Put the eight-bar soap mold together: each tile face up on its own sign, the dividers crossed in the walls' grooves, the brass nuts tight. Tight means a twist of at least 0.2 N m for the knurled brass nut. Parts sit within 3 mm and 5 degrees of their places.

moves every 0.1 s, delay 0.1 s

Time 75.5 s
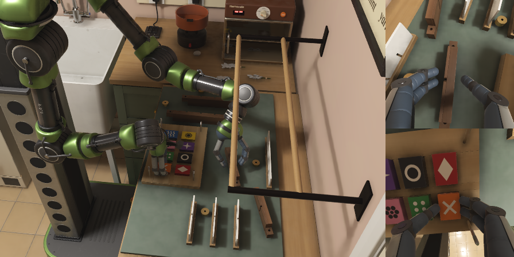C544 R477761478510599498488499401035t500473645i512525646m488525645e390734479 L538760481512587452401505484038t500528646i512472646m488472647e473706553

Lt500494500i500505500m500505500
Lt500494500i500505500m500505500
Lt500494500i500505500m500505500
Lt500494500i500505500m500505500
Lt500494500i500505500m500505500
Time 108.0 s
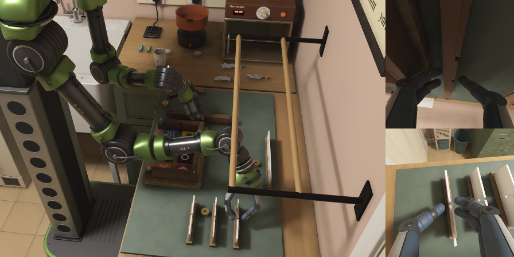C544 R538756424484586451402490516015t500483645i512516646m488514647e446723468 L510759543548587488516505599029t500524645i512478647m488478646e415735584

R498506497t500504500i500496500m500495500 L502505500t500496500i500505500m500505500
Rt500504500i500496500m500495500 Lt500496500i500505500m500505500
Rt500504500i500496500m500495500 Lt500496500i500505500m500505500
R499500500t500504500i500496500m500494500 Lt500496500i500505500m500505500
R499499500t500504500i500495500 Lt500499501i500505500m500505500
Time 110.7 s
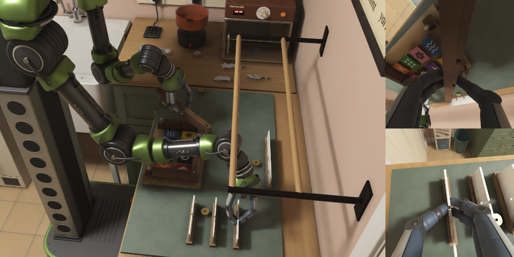C544 R537758423484586451402490516000t500492644i512506646m488506647e445724468 L491738524522592468579502561014t500517644i512486647m488486646e416735583

L463497459496541502500
L464500460493539501500
L465503461492538500500
L469508466491532500500
L474512472492527499500
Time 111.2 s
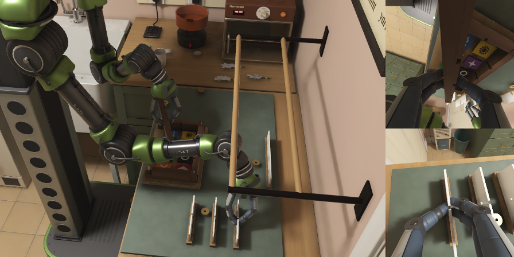C544 R537758423484586451402490516000t500492644i512506646m488506647e445724468 L476738507499590456599506509014t500517644i512486647m488486646e414735585

L482516481493519500500
L488517487495512500500
L494515494497506500500
L497511498
Rt500523486i500481489 L498507500
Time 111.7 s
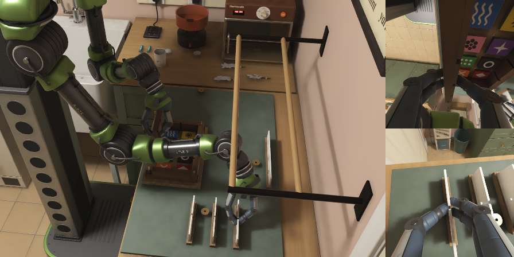C544 R537758423484586451402490516000t500492644i512506646m488506647e445724468 L470744500489587452599505486014t500517644i512486647m488486646e411735589

hold
hold
hold
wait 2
L499500501500501501500
L498502501500502502500
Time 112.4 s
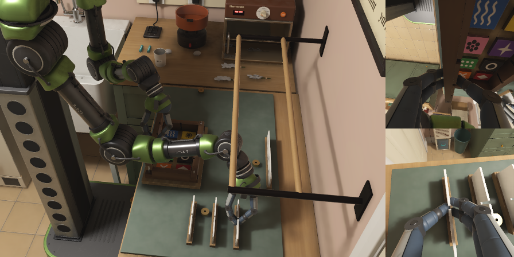C544 R537758423484586452402490516000t500492644i512506646m488506647e445724468 L470745500488586451599505485014t500517644i512486647m488486646e410735590

L498505501
L498507500
L498509500
L498510501
L498511501
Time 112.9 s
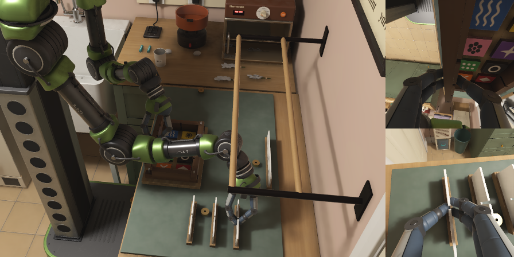C544 R537758423484586452402490516000t500492644i512506646m488506647e445724468 L469748500486586451598507484014t500517644i512486647m488486646e410735590

L498510501
hold
hold
hold
L499501500501500500500
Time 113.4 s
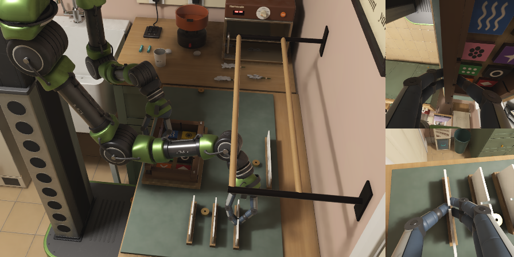C544 R537758423484586451402490516000t500492644i512506646m488506647e445724468 L469751500486586451598507484013t500517644i512486647m488486646e409734591

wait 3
Lt500476489
hold
L498499500
hold
hold
L498502499
L498504499
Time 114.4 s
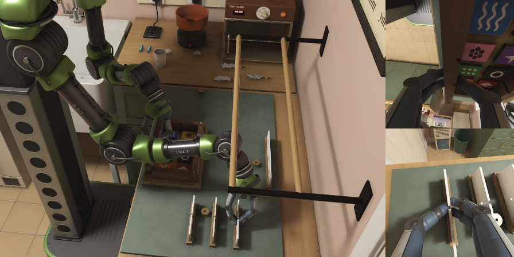C544 R537758423484586451402490516000t500492644i512506646m488506647e445724468 L469751500486587452598507484014t500517644i512486646m488487646e409734591

hold
L499503501
L498503501
L498505500
hold
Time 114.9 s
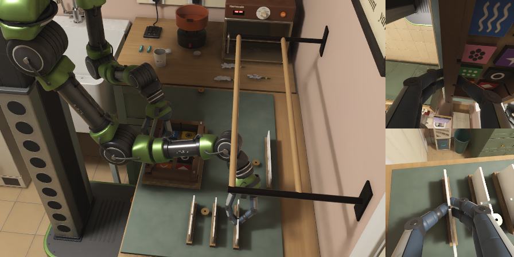C544 R537758423484586452402490516000t500492644i512506646m488506647e445724468 L469753500486587452598507484013t500517644i512487646m488487646e408734592

hold
hold
hold
L498507500
L498513500
L498513500
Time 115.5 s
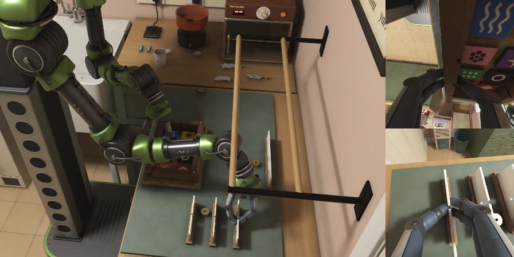C544 R537758423484586451402490516000t500492644i512506646m488506647e445724468 L469755500486587452598507484013t500517644i512487646m488487646e408734592

hold
hold
Rt500523487
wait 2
Lt500487496i500511496m500511496
R499498500 Lt500501500i500501500m500501500
R499493500 L498498500t500501500i500499500m500499500
R498486501 L499496499t500502500i500497500m500497500
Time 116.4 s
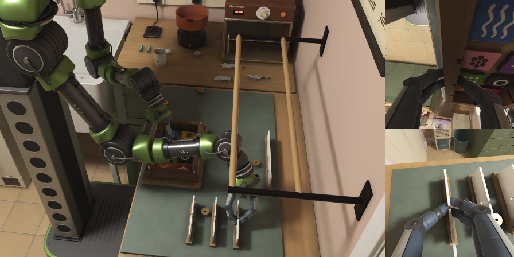C544 R537758423484586451402490516000t500492644i512506646m488506647e445723468 L469757500486587452598507484016t500519645i512486647m488486647e408734593

R495479505501497499500 L499491499t500502500i500496500m500496500
R490474511501493499500 L501485500t500504500i500493500m500493500
R480472521503486499500 L505479501t500504500
R472471532505479499500 L513476501t500502500
R465473542506471500500 L526477501t500499500i500498500m500498500
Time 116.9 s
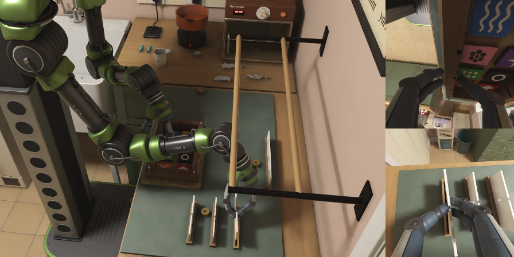C544 R534749427490587452401491506000t500492644i512506646m488506647e439726469 L470752499486587452598507484028t500524645i512479647m488479647e410735590

R460475548507466501500 L539481501500500499500t500499500
R457479552507462501500 L552487501
R456482554507460501500 L561492501500500498500
R455486555505459501500 L566496501
R454489555503458500500 L568498501499500498500
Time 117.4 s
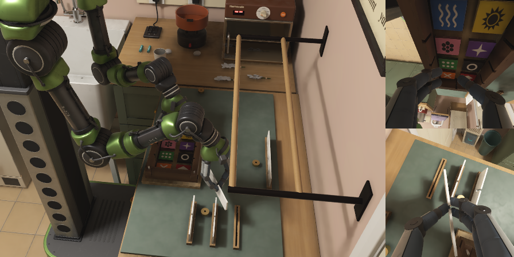C544 R518740447512591461410493457000t500492644i512506646m488506647e421733473 L489746499487587452598506484028t500523645i512478647m488478647e422734579

R453492555501458499500 L569501501
R452493555500458498500 L569502501499500498500
R452495555498458497500 L568504501
R453497554497459496500 L568505501500500498500
R456502549496464495500 L568506501500500497500
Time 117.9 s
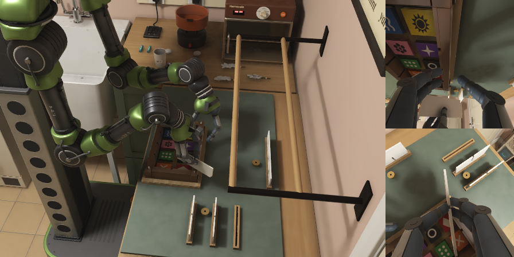C544 R500737470534590474450494414000t500492644i512506646m488506647e399735476 L517747499487586451598505483028t500523645i512478647m488478647e440729570

R461507541495470495500 L568507501
R469511530496479495500 L568507501501500498500
R478513519497486496500 L568505501502500498500
R488512510 L568502501503499499500
R494511504 L567498500505499500500
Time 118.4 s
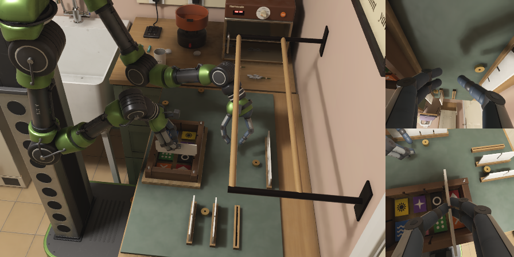C544 R487740484548586483482490402000t500492644i512506646m488506647e381733476 L546750499489587452598503482028t500523645i512478647m488478647e461719564

Rt500522488i500480489m500478488 L564494499508498501500
L558491498510498502500
L545492498511498503500
L531494498511499503500
L516499498
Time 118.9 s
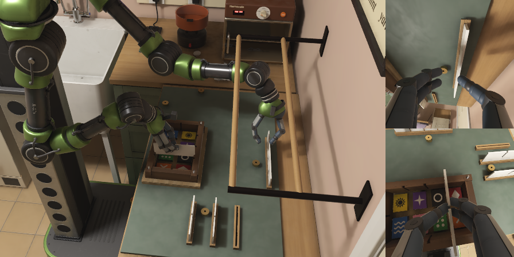C544 R486742484548586483483490402000t500492644i512506646m488506647e379732476 L570748499486592463598508485028t500523645i512478647m488478647e482697556

L506502498
hold
L499501500
hold
R499500501
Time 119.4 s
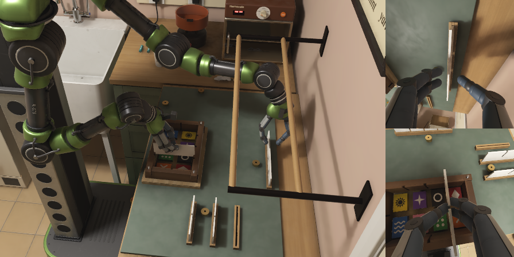C544 R486742484548586483483490402000t500492644i512506646m488506647e379732476 L573749499486593467598510485028t500523645i512478647m488478647e484693554

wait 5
R499499502
hold
hold
hold
R499504500
R499508500499500501500
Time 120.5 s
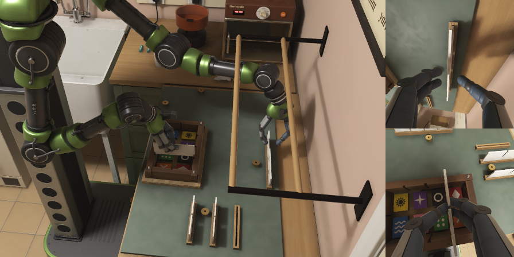C544 R486742484548586483483490402000t500492644i512506646m488506647e379732476 L573749498486593467598510485028t500523645i512478647m488478647e484694554

R498512500
R498512500
R498509500
R499506500
R499503501
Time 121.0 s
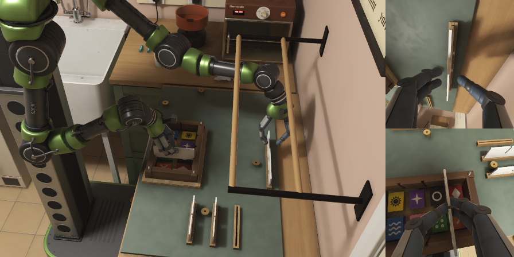C544 R486747484547586483483490402000t500492644i512506646m488506647e377732476 L573749498486593467598510485028t500523645i512478647m488478647e484694554

R500502502
R500501502
R499501501
R499501500
hold
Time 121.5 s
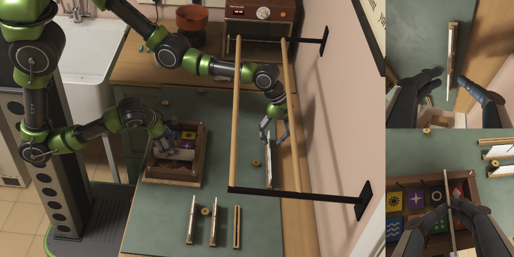C544 R486748484547586483483489402000t500492644i512506646m488506647e377732476 L573749498486593467598510485028t500523645i512478647m488478647e484694554

hold
hold
R499506501
R499512501
R499514501
R498511501
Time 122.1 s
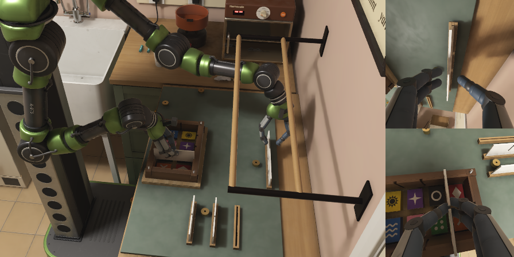C544 R486751484547586483483490402000t500492644i512506646m488506647e376731476 L573749498486593467598510485028t500523645i512478647m488478647e484694554

R499506501
R500504501
R500504500
R499505500
R498505501
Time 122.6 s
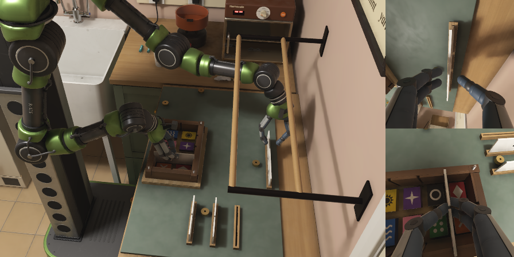C544 R486753484547586483483490402000t500492644i512506646m488506647e375731476 L573749498486593467598510485028t500523645i512478647m488478647e484694554

hold
R499501501
hold
L499499501
hold
Rt500511495i500489495m500488495
R499500500500499500500t500499500i500499500m500499500
R499499500t500499500i500501500m500501500
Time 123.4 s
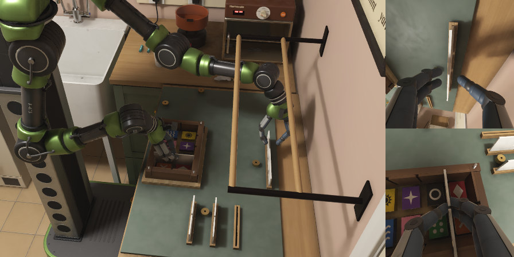C544 R486754484547586483483490402000t500491644i512506646m488506647e374731476 L573749499486593467598510485028t500523645i512478647m488478647e484694554

R499498501t500498500i500503500m500503500
R500494501500500500500t500497500i500504500m500504500
R499488501t500492500i500509500m500511500
R500481499500501500500t500488500i500513500m500514499
R500474497501502501500
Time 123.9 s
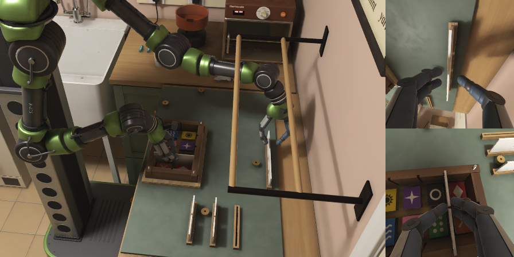C544 R486752484548586483484490402013t500484645i512513646m488514647e376731476 L573749499486593467598510485028t500523645i512478647m488478647e484694554

R504471492503506502500t500495501m500506500
R509473485507510503500
R515478476510516504500
R520484466513523506500
R524490458515528507500
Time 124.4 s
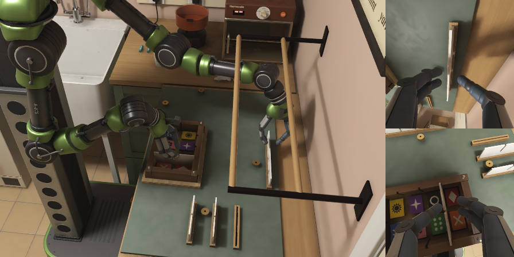C544 R489742478542589485471497404029t500477646i512522646m488522647e388734478 L573749499486593467598510485028t500523645i512478647m488478647e484694554

R527494453516532508500
R529497450516534509500
R530498449515536510500
R530499449513537511500
R530500449512537511500
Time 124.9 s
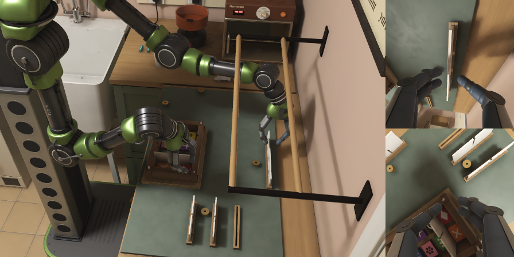C544 R501740459524597490431510428029t500477646i512522646m488522647e408734474 L573749499486593467598510485028t500523645i512478647m488478647e484694554

R530500450510537511500
R529501450508537512500
R529502451506537512500
R529505451505537512500
R526509456503533511500
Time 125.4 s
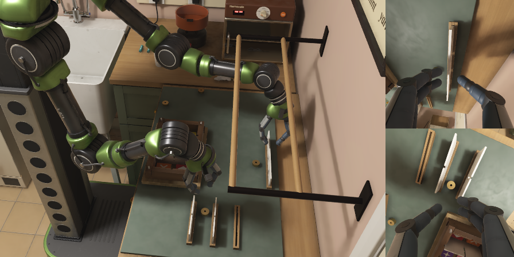C544 R513742438503600497403502474029t500477646i512522646m488522647e428730464 L573749498486593467598510485028t500523645i512478647m488478647e484694554

R522513462502528510500
R516516472501521508500
R510517482500514505500
R505515491499508503500
R501512497499504501500
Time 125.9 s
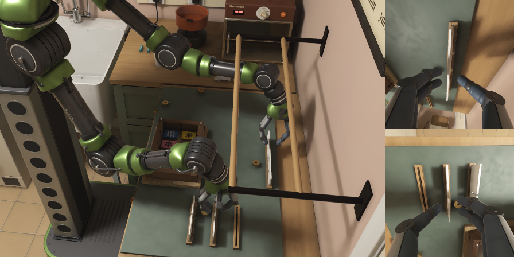C544 R521748424490599502401490508029t500477646i512522646m488522647e437726459 L573749498486593467598510485028t500523645i512478647m488478647e484694554

R500508500
R499505501
hold
hold
hold
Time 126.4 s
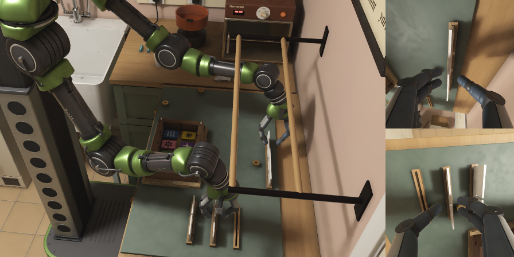C544 R521751424489599501401489510029t500477646i512522646m488522647e437726459 L573749498486593467598510485028t500523645i512478647m488478647e484694554

hold
R498504501t500506500i500496501m500495500
R497510502
R497515502t500506500i500495500m500495500
R497517502t500506500i500494500m500495500
R497516502t500506500i500494500m500495500
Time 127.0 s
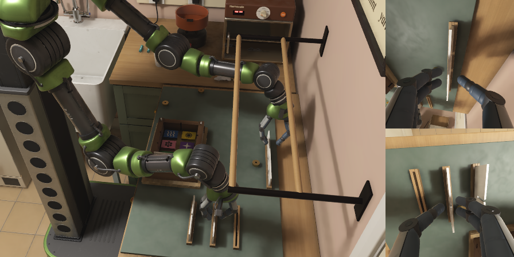C544 R521754424489599501401489510018t500483646i512518647m488517647e435727460 L573749498486593467598510485028t500523645i512478647m488478647e484694554

R497514502t500506500i500495500m500495500
R498511501t500506500i500494500m500495500
R498507501t500506500i500494500m500495500
Rt500505500i500494500m500494500
Rt500501500i500499500m500494500
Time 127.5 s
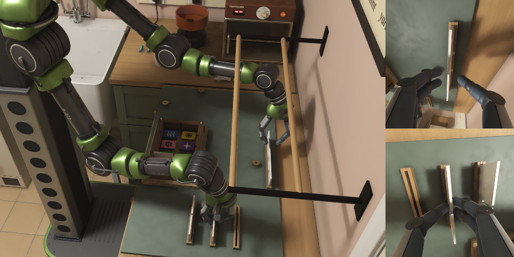C544 R520760424489599501401489510002t500492646i512510647m488510647e434728461 L573749498486593467598510485028t500523645i512478647m488478647e484694554

Rt500506497i500495498m500496498
Rt500517491i500487494m500489494
Rt500525485i500480490m500482490
R499500501t500526483i500479488m500480489
R499496501t500525484i500479489
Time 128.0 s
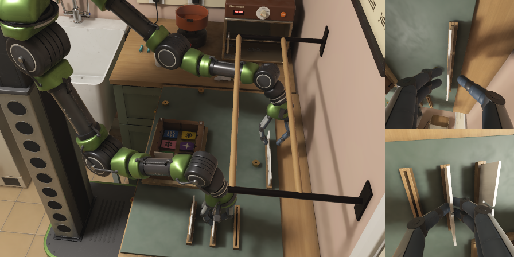C544 R520760424489599501401489510000t500494645i512508647m488509646e433728461 L573749498486593467598510485028t500523645i512478647m488478647e484694554

R499489501
R498480505500498500500t500524485
R495472510500495500500
R491467521501490499500
R486465534502484499500
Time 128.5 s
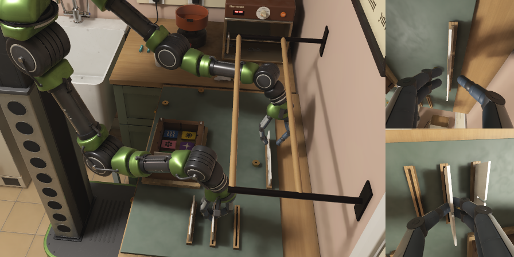C544 R519752427490599501401490506000t500494644i512508646m488509646e434728461 L573749498486593467598510485028t500523645i512478647m488478647e484694554

R481467547503478498500
R478471556503473498500
R476476562502470498500
R475481566502468498500
R475486568502467498500
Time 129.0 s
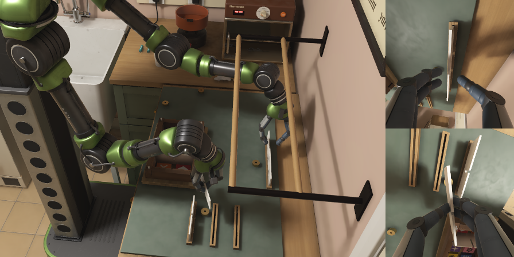C544 R511741448493600500405493469000t500494644i512508646m488509646e429730467 L573749498486593467598510485028t500523645i512478647m488478647e484694554

R476491569501466497500
R477494570500466497500
R477496570499466497500
R477497571499466498500
R477498570499465498500
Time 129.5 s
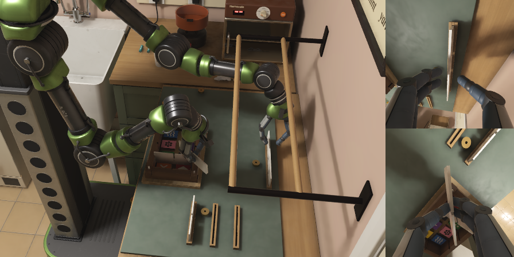C544 R502738476497600497430496429000t500494644i512508646m488509646e421733474 L573749499486593467598510485028t500523645i512478647m488478647e484694554

R477499570499465498500
R477499570498465499500
R478501567497467500500
R480505560497469501500
R484509548497474503500
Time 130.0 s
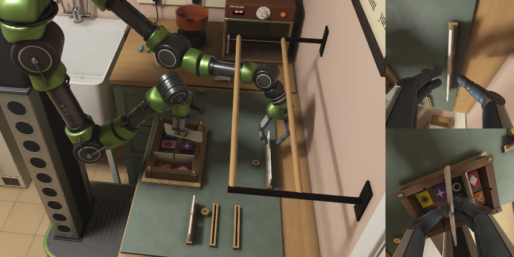C544 R493739503501600492470493405000t500494644i512508646m488509646e419733479 L573749499486593467598510485028t500523645i512478647m488478647e484694554

R488512534497481504500
R492513520498488504500
R496512510
R498509504500497501500
hold
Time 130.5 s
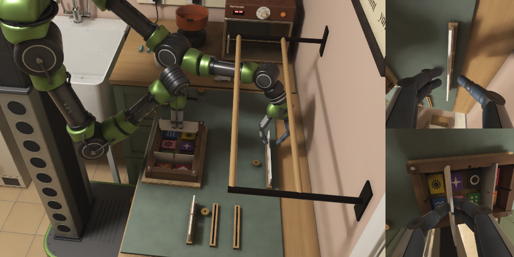C544 R490744512499599489488489401000t500494644i512508646m488509646e419733481 L573749499486593467598510485028t500523645i512478647m488478647e484694554

Rt500523486i500478489m500479489
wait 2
R499502500498500500500
R499504501496500500500
R499507501496500500500
R499509501497500500500
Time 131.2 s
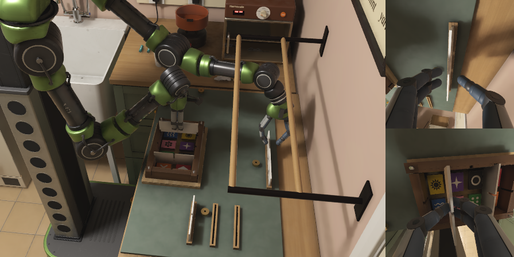C544 R490745512499599487489487401000t500494644i512508646m488509646e419733481 L573749499486593467598510485028t500523645i512478647m488478647e484694554

R499510501
R499509501
R499507500
hold
R499503500
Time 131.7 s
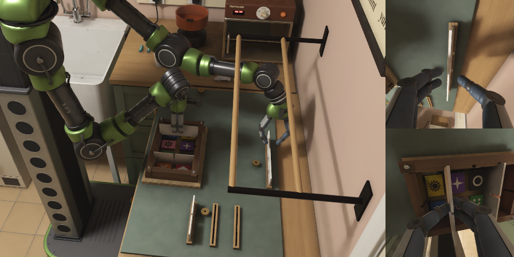C544 R490749512498599485489485402000t500494644i512508646m488509646e417733481 L573749499486593467598510485028t500523645i512478647m488478647e484694554

R499502501
R499502501
hold
R499501500
hold
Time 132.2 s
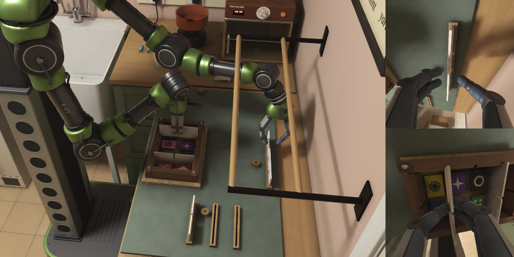C544 R490750512499599485489485402000t500494644i512508647m488508646e417733481 L573749499486593467598510485028t500523645i512478647m488478647e484694554

hold
hold
R499506500
R499512500
R499514501
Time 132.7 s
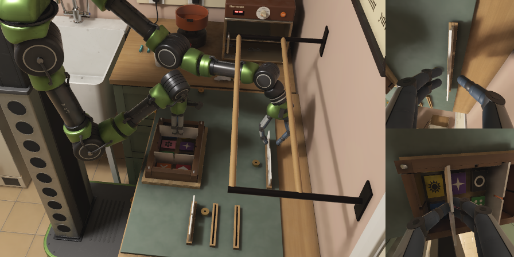C544 R490752512499599485489485402000t500494644i512508647m488508646e416734481 L573749499486593467598510485028t500523645i512478647m488478647e484694554

R498511501
R499507501
R500504500
R500504500
R499505500
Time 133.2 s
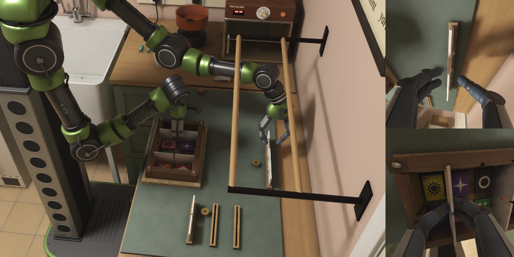C544 R490755512499599485489485402000t500494644i512508647m488508646e414734480 L573749499486593467598510485028t500523645i512478647m488478647e484694554

hold
Rt500523487i500478488
hold
R499501501
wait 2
Rt500512495i500488495m500489495
R499500500t500499500i500499500m500499500
R499498500t500499500i500501500m500501500
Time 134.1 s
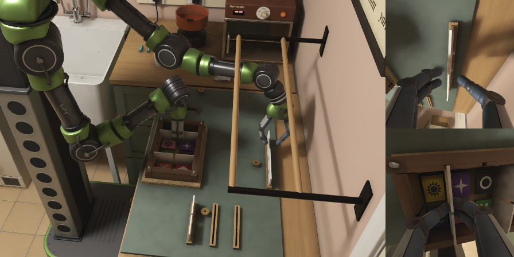C544 R490756512499599485489485402000t500492645i512509647m488510647e414734480 L573749499486593467598510485028t500523645i512478647m488478647e484694554

R499496500t500498500i500502500m500502500
R499491500t500497500i500503500m500503500
R499484500500501500500t500491500i500508500m500508500
R500475498500502500500t500485500i500512500m500512500
R501470494500505499500t500488500i500509500m500509500
R502470484500510499500
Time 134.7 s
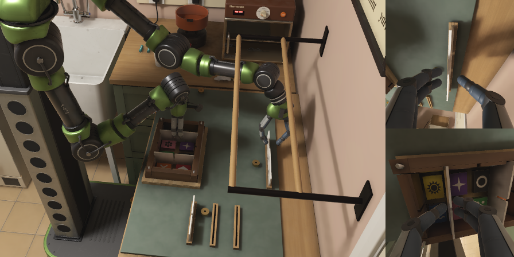C544 R490750512498599485488485402022t500481645i512519647m488519647e417733481 L573749499486593467598510485028t500523645i512478647m488478647e484694554

R504475473500516498500
R507481457500524497500
R509487445499530497500
R509492436498534497500
R510495432498536497500
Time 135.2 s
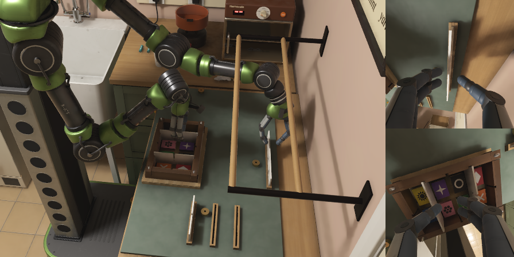C544 R493742497497599486459486410029t500476645i512522647m488522647e417733478 L573749499486593467598510485028t500523645i512478647m488478647e484694554

R510497431497537497500
R510499430497537497500
R510500430496537498500
R510500430496536498500
R510500430496536497500
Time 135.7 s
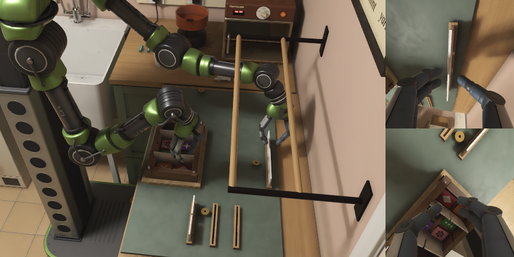C544 R498741468493599486419486443029t500476645i512522647m488522647e418733474 L573749499486593467598510485028t500523645i512478647m488478647e484694554

R510500430495536497500
R510502431495536497500
R510505433495535497500
R509510441495531497500
R507515451495526498500
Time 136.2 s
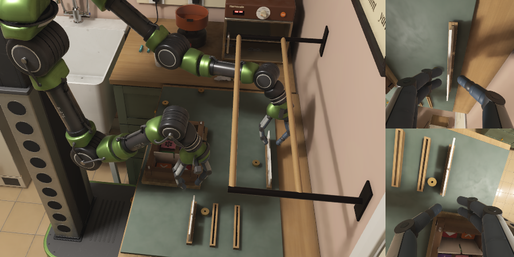C544 R502742440489598485401487490029t500476645i512522647m488522647e422732469 L573749498486593467598510485028t500523645i512478647m488478647e484694554

R504517466496518498500
R502517478497512499500
R500514489
R499511495
R499507499
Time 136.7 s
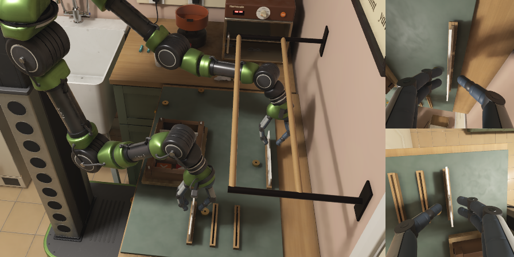C544 R504749428487598484401489512029t500476645i512522647m488522647e422732468 L573749498486593467598510485028t500523645i512478647m488478647e484694554

hold
hold
hold
hold
R499505500t500504500i500494499m500495500 L497504499t500496501i500506500m500505500
R498510499 L496510497
